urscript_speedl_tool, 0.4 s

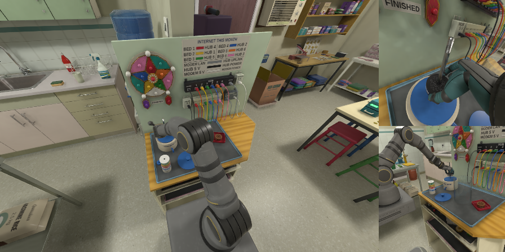R -160 610 591, -40 85 35, 66 0 75, 33, tips 12 7 105, 12 68 105, 6 37 54. Base. Head -18 44. Camera 766, 0 69 72, 100 0 0

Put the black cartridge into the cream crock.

speedl(in_tool([-0.028, 0.000, 0.046, 0.00, 0.00, 0.00]), a=5)
rq_move(199)
set_thumb([-0.002, -0.014, 0.001])
set_index([0.000, 0.013, 0.002])
set_middle([0.000, 0.001, -0.003])
set_base([0.000, 0.000, 0.000])
set_head([0.00, 0.00])
